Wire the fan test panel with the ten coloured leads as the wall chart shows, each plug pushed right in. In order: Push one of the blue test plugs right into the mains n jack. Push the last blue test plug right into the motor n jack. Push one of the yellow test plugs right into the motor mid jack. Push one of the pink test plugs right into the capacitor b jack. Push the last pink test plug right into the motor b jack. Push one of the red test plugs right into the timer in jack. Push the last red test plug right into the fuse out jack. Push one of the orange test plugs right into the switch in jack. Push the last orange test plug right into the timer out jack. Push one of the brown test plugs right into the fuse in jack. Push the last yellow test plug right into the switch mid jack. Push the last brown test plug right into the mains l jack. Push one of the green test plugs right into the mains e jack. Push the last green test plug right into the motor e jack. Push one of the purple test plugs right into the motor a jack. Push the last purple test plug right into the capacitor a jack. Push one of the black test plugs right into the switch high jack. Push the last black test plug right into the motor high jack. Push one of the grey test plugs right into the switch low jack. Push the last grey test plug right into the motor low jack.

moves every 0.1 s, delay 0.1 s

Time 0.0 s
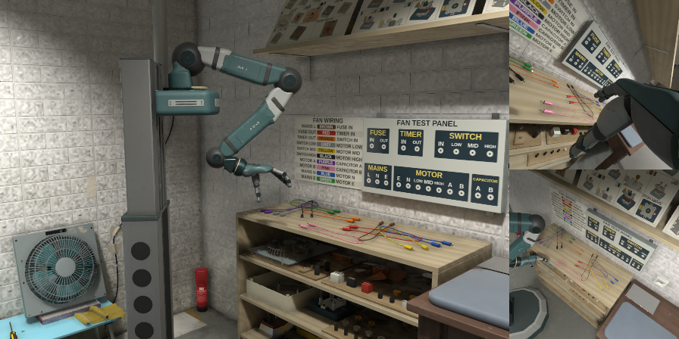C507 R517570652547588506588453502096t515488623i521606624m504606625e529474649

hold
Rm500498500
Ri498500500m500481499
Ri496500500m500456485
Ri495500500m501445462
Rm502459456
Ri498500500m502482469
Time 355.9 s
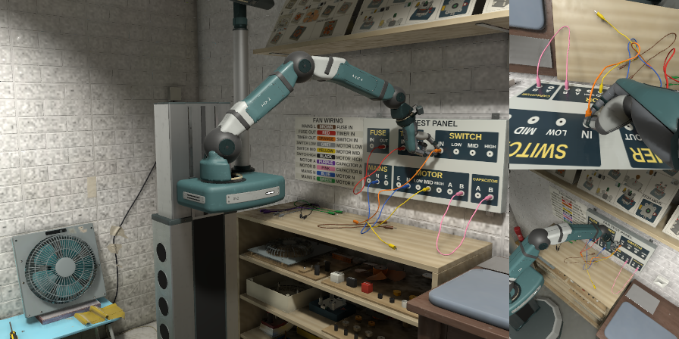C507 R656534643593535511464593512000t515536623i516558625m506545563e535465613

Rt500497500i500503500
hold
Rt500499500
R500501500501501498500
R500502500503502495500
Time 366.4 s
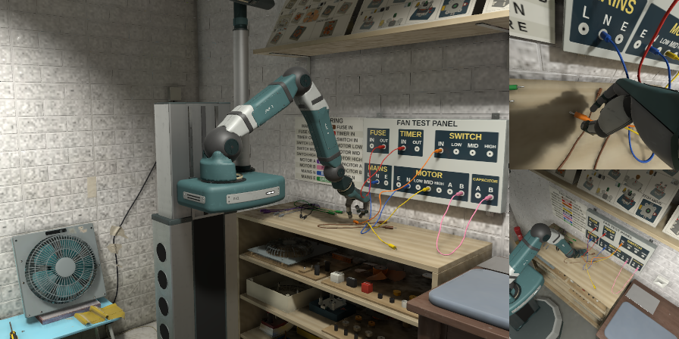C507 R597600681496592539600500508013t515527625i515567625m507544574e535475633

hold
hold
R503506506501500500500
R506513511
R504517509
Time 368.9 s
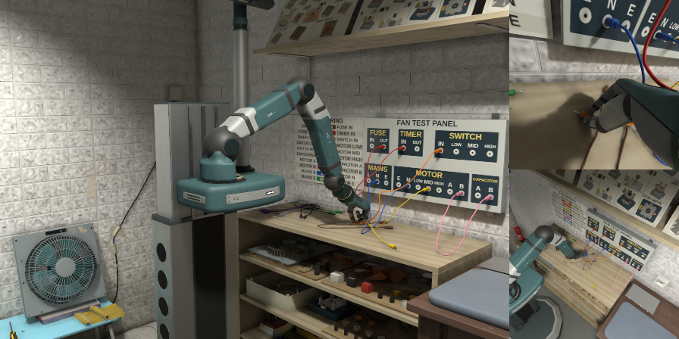C507 R599606687499588548600500501000t516537624i517558626m507544570e538483636

R499503510513508499500
R499503510514507499500m500500497
R498503510514507499500
R498504510514506499500m500500497
R499504510514505498500
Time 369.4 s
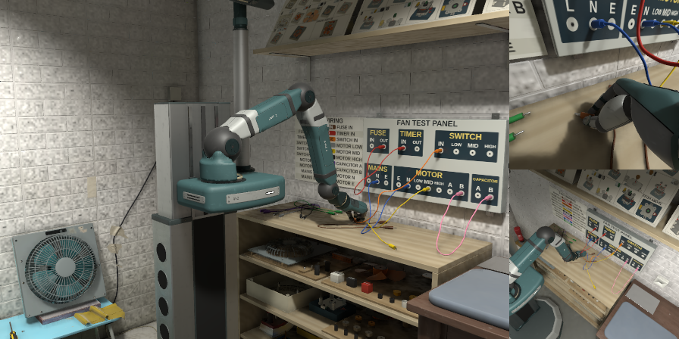C507 R599607693509573568599500487000t516537625i516558626m507544566e540488640

R499504510515505497500m500501497
R499504510515505497500
R499504509514504498500t500507498i501493498
R499503506509502499500t500502499i500497499m500499501
Rt500499500i500501500
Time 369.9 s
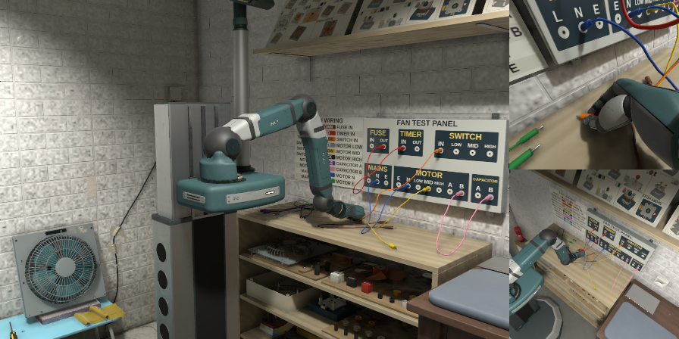C507 R599607699517553583598500480000t517536625i516558626m507545563e541497644

Rt500497500i500503500
Rt500497500i500505500
hold
Rt499498500
Rt499498500i499503500
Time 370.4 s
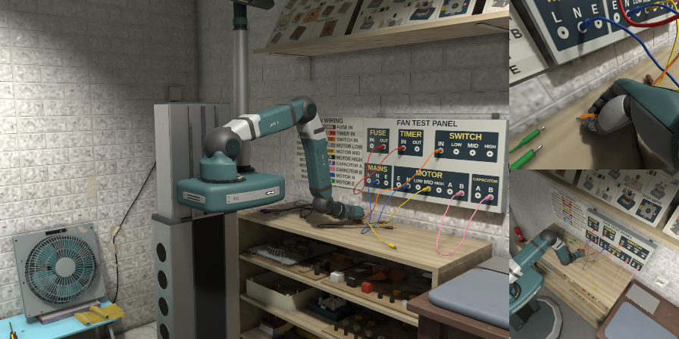C507 R599607699518552584598500479004t517533625i516561625m507544564e541498644

hold
R500501499t499498500i498503501
Rt498505500i500497501m499500510
R500502499500500500500i500496500
Rt499506500i501493500
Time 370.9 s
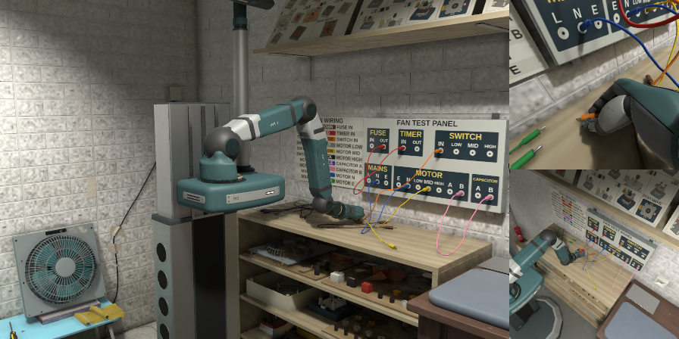C507 R599607699518552584598500479004t516533625i516561626m506543569e541498644

Rt499502499i500496499m500500503
Rt499507498i501492498m501500500
Rt499512497i501487496m500500497
Rt499513497
Ri502487496m500500497
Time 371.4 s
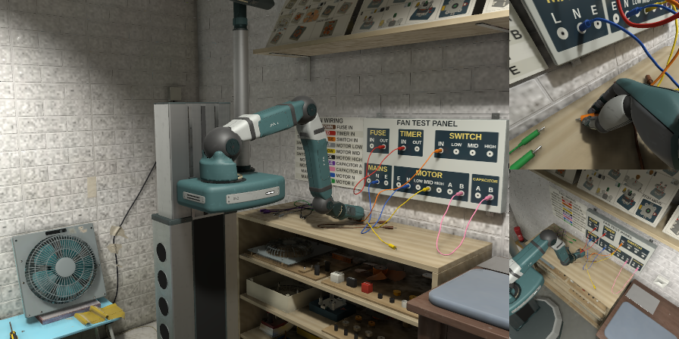C507 R599607699518552584598500479000t517535625i516558626m506544572e542498644

Rm500500497
Ri502487496m500500497
hold
R499501500t499514495i502485495m500500497
R499497498t500517494i503482493m500500497
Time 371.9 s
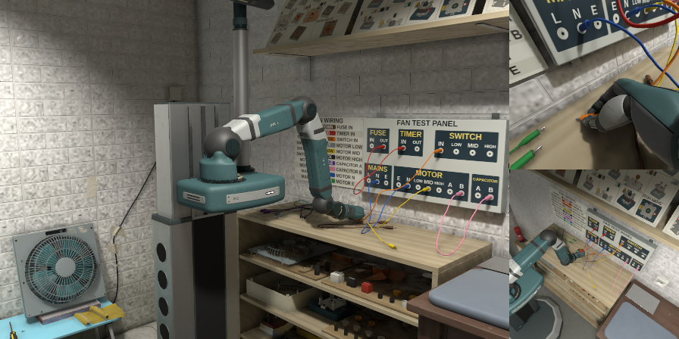C507 R599607699518552584598500479000t517536625i516558627m506544568e541498644

R499491497i503481493m500500497
R500484498t500515495i502484494m500500497
R500483498t500511496i502488496
R499489499500500500500t500510497i502490497m500501498
Rt500510497m500501500
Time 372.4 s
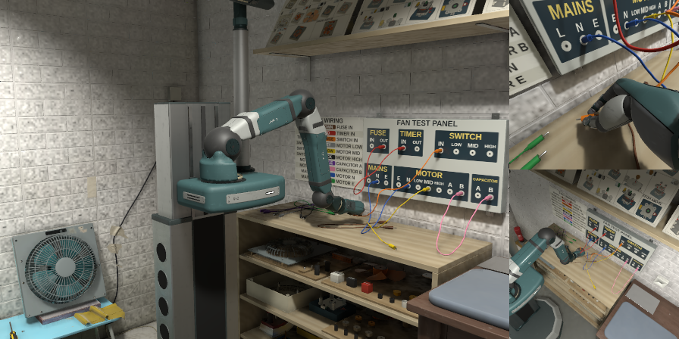C507 R599601698518552584598500479000t516535625i516557626m506544564e540493643

R500500500
hold
hold
hold
R491496493
R481492484500501501500
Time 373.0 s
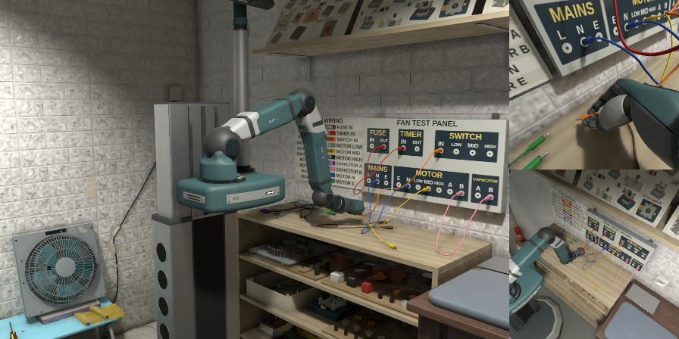C507 R599601698518552584598500479001t516535625i516557626m506545564e540492643

R475487476501502504500
R473485472500504508500t500511497i501489497
R479486473500506513500t501513496i502487496
R486488477500507516500t501515496i502486495m500500499
R491490480499508517500t501516495i502484494
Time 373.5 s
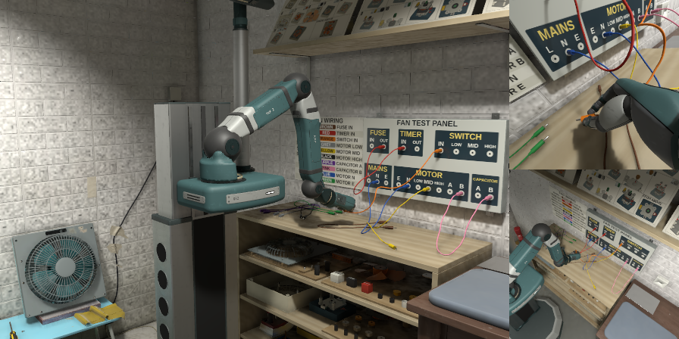C507 R587594684516554583595514472001t516535625i516557627m506545564e536480638

R493490481499509517500t501515495i502486495
R494490482499510517500t501517494i503485494
R495491482499510517500t501518494i503483494
R496491482498510516500t501519493i503482493
R495490482498510516500
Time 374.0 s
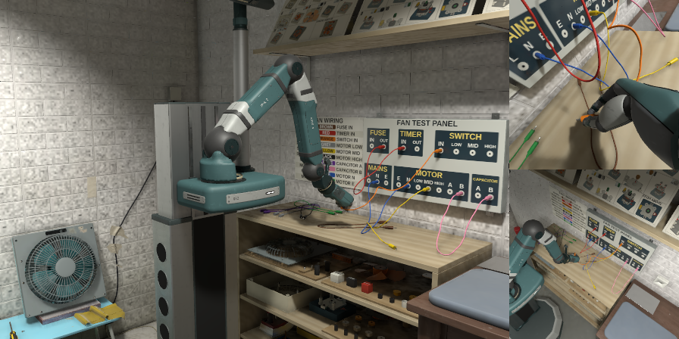C507 R583589674513559579580542456000t515535625i517556626m506545563e528466629

R496488481498511516500
R497485479498512515500
R501478476499513513500
R504470473500514510500
R508462472501513506500
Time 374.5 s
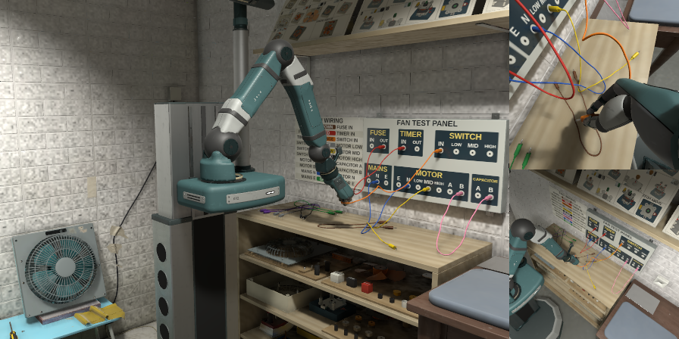C507 R582580662514564575554559440000t514536625i518556626m506545563e520455620

R512457472501511503500
R514456472502511500500
R514458474504512499500
R513465480507513497500
R513473486509514494500
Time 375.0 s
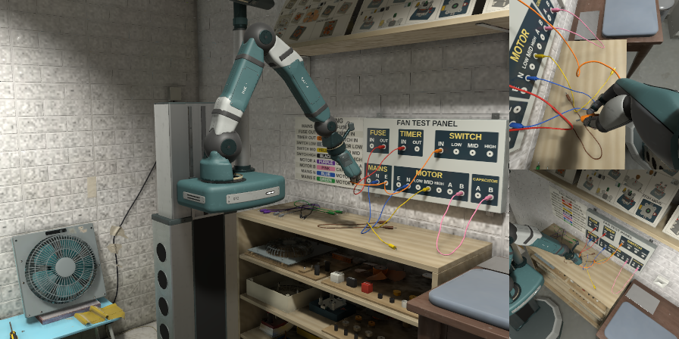C507 R588558648529561574537564433000t514536625i518556626m506545563e505445607

R513481490511513492500t502516495i500484494
R512485493511513492500t502512497i500489496
R511488495512512492500t501510497i500490497
R511489496513512491500
R512489496514511491500m500500501
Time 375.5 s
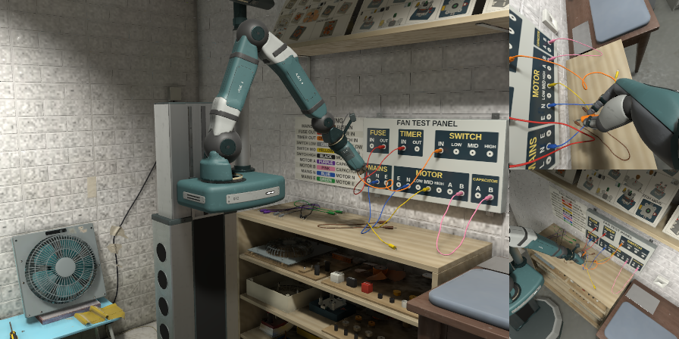C507 R596548644555539574531573439001t514535625i516557627m506545563e500443604

R511489497514511492500
R511489497514510492500
R511490497515510492500
R512490497515509492500
R512489497516508492500
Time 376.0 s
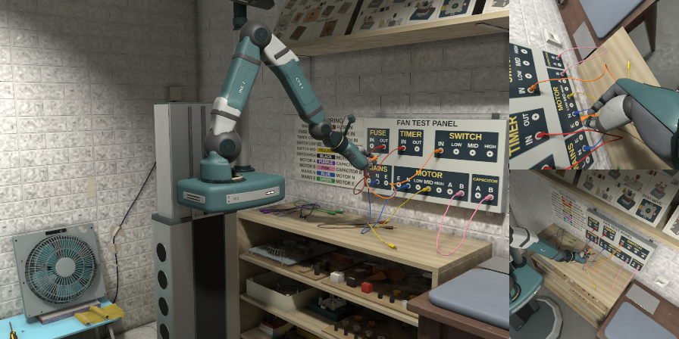C507 R603541642572510568532583454001t514535625i516556627m506545564e502443605

R512489497516508492500
R512490497516507492500
R513489498517507492500
R515488498516506493500
R519485498509504496500
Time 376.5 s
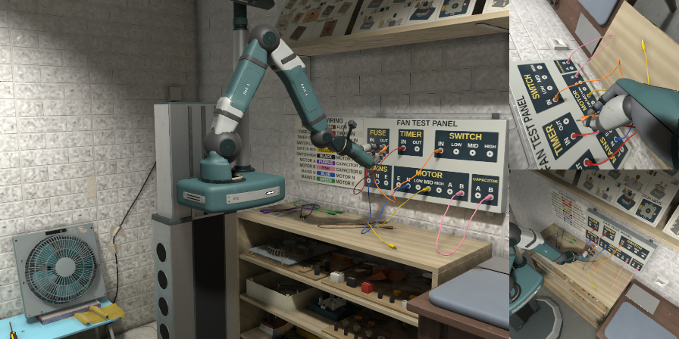C507 R610534641581479556540588475001t514535625i516556627m506545564e508446606

R523482499500502499500
R519485500492499503500
R512492500486497507500
R508495500484495509500
R507496501484494509500
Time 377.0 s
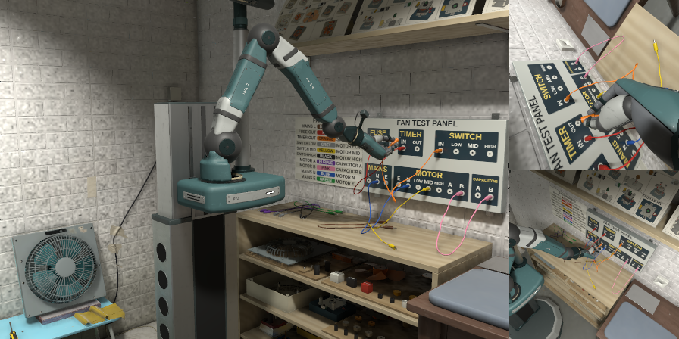C507 R619527641581488558536587467001t514535625i516556627m506545564e508446605

R507497503484493509500
R508497504485493509500
R510497504485492509500
R512498506485491509500
R515499509486490509500
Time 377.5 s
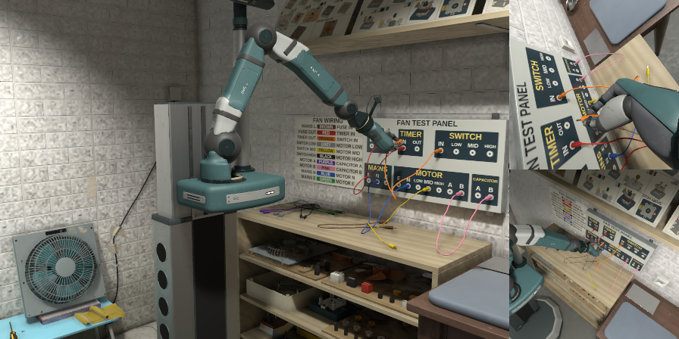C507 R624527643571519567528580447001t514535625i516556627m506545564e506445604

R518501512487490509500
R524503517488489508500
R528505521489489508500
R526508521491490507500t502512496i502489496
R521510517494493505500t502514496i502487496
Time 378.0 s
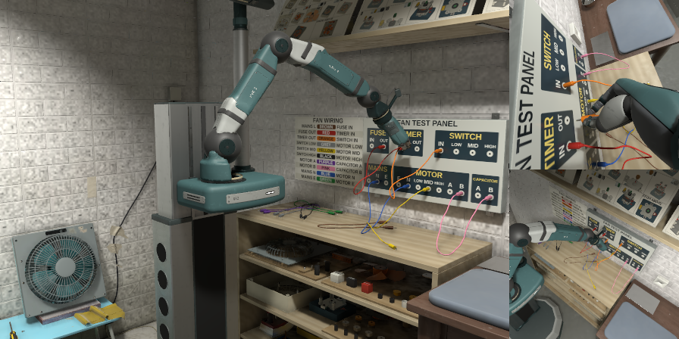C507 R635529652552546572528571435001t514535625i516556627m506545564e518451609

R513510510497496502500t502515495i502486495m500500499
R506508505t502517495i502485494
R501504502t502515496i503486495
Rt502511497i502490497
hold
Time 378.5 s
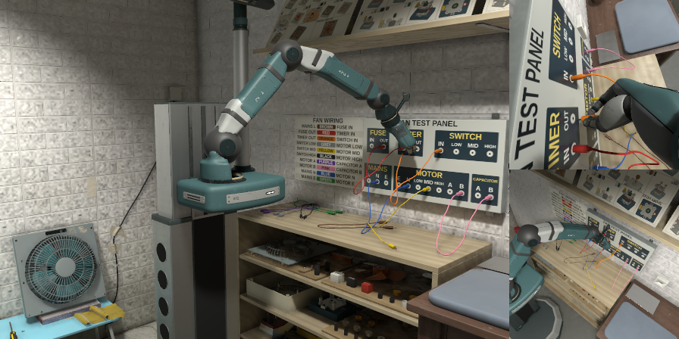C507 R640534656547550573529569434000t514535625i517556626m506545563e526457612

hold
Rm500500501
hold
hold
hold
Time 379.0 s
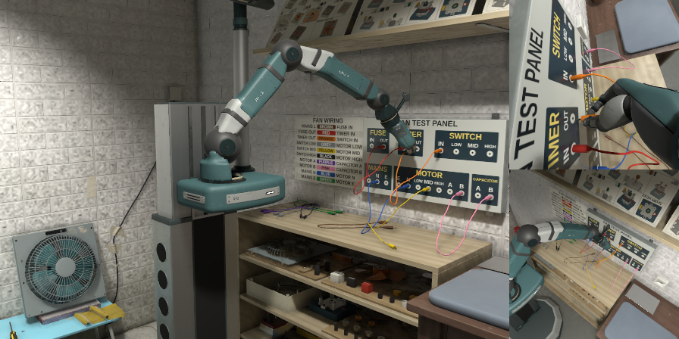C507 R640534656547550573529569434000t515535625i517556627m506545564e526457612

hold
hold
hold
hold
hold
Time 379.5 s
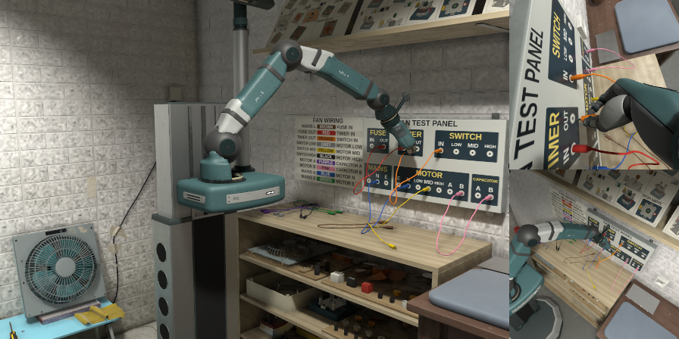C507 R640534656547550573529569434000t515535625i517556627m506545564e526457612

hold
hold
R502500500501503504500
R504500501502506508500
R503500501502505506500
R501499501t501510497i501490497m500499501
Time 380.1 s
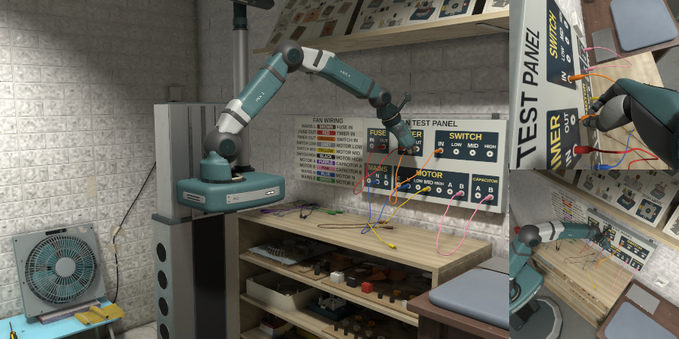C507 R641534656547552571522571433000t515535625i517556627m506545564e527458613

R500499501
R502499502i501491497
R503500502
R502500502
R501500501
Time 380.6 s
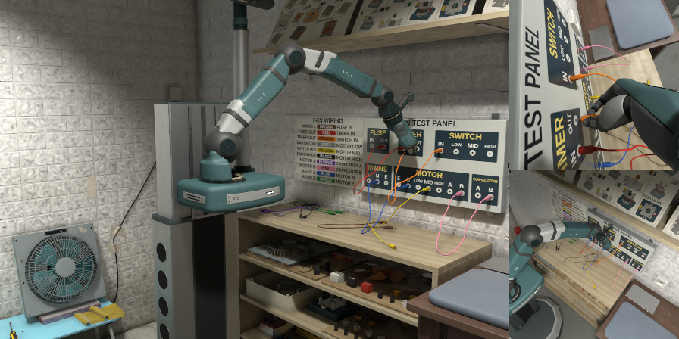C507 R642534657547552571519572434000t514535625i516556627m506544565e528459613

R502500501
hold
hold
hold
hold
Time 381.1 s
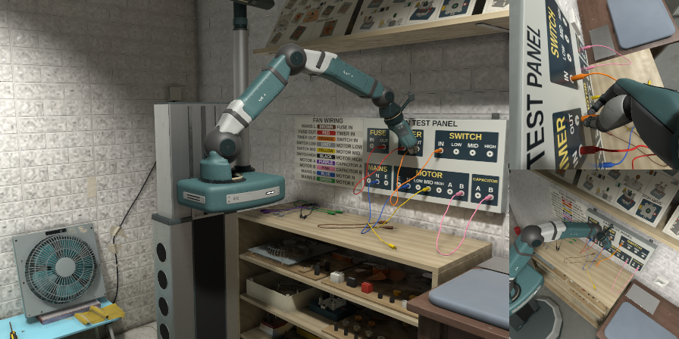C507 R642534657547552571520572434000t514535625i516557627m506544565e529460613

hold
hold
hold
R501499501
hold
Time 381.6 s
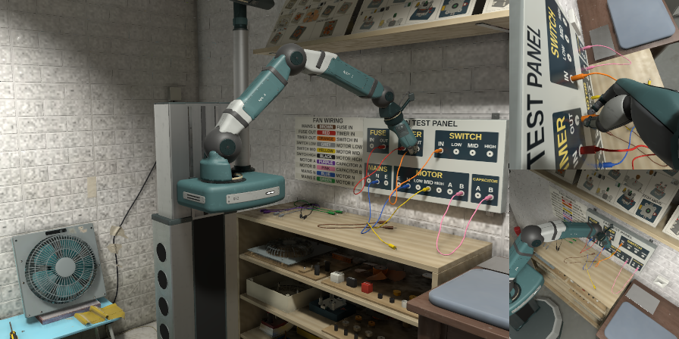C507 R642534657547552571520572434000t514535625i516557627m506544565e529460613

R502500502t502510497i501490497m500500501
Rt503511497i502489497m500501500
R502500502t503513497i502487496m500501499
Rt503513496i502486495
Rt503514495i502484494m500500498
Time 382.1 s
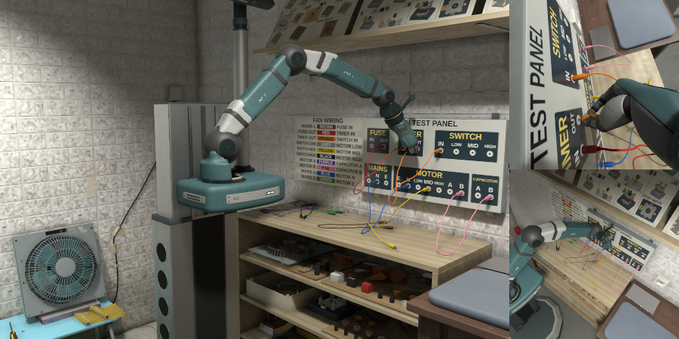C507 R643533658547552571520572434000t514536625i516557627m506545565e529460614

Rt503516495
hold
hold
R501501501t504516495
R502501501
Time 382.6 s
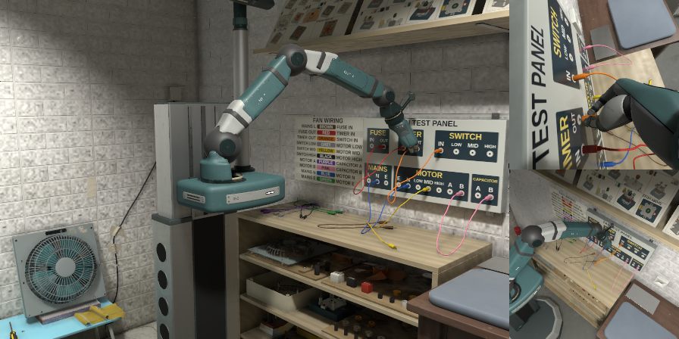C507 R643533658547552571520572434000t514536625i516556626m506545563e529460614

R502500501
R502500501500499500500
hold
R501501501500500500500
hold
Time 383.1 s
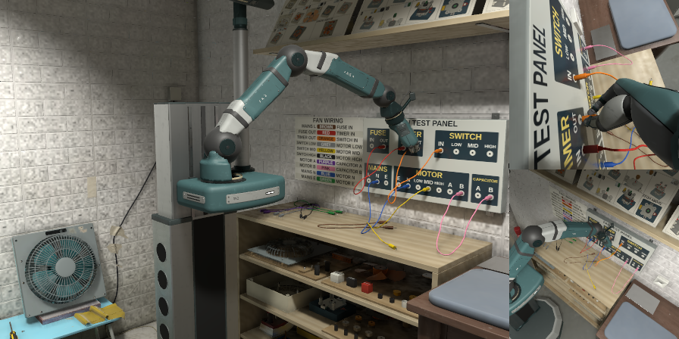C507 R643533658547552571520572434000t514536625i516556626m506545563e530461614

R501500501
R500500500
hold
hold
hold
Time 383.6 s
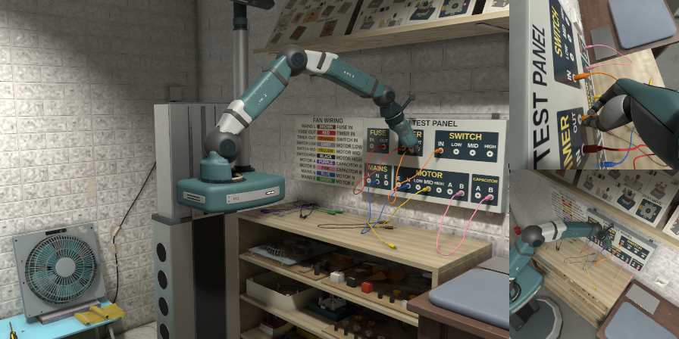C507 R643533658547552571520572434000t514536625i516556626m506545563e530460614

Rt503514496i502487496
Rt501506498i501495498
Rt500499500i500501500
Rt500497500i500502500
Rt500495500i499504500
Rt501493499i499507499m500498503
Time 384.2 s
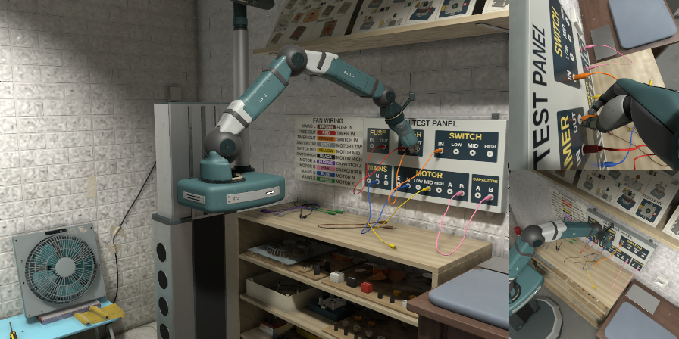C507 R643534659547552571520572434003t514534625i516559627m506545563e530460614

Rt501496499i499506499m500498505
Rt501499499i500503499m500499508
Rt501501500
R499500499499498497500i500499500m500500504
R498501498499495494500m500500502
